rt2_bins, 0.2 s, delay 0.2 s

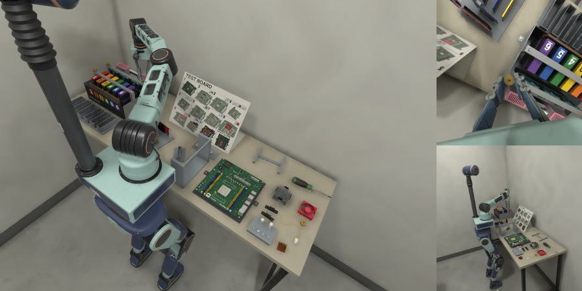R 506 471 213, -2 0 -100, -69 72 1, 25. Base. Camera -312 -476 1009, 61 31 -73, 56 -83 11

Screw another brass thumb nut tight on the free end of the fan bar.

0 128 129 127 128 128 128 225 128 128 128
